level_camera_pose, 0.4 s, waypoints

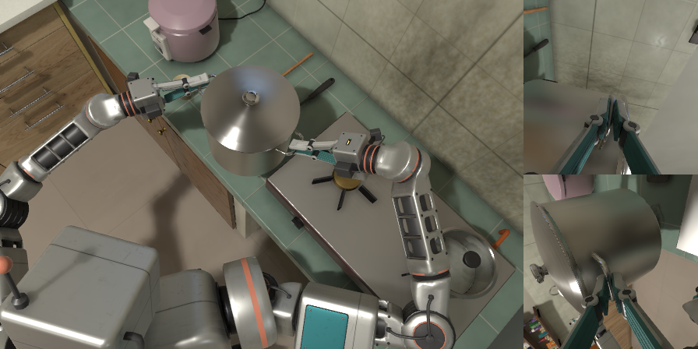R 124 872 383, -76 53 37, 43 84 -33, 7. L -119 871 565, 93 1 37, 1 -100 1, 8. Camera 1195, 4 94 34, 100 -4 0
R531718346424553537543584467007 L470718391593501537501400501008

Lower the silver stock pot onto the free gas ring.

R561717340417552520548585478000 L493717369597500524500400500000
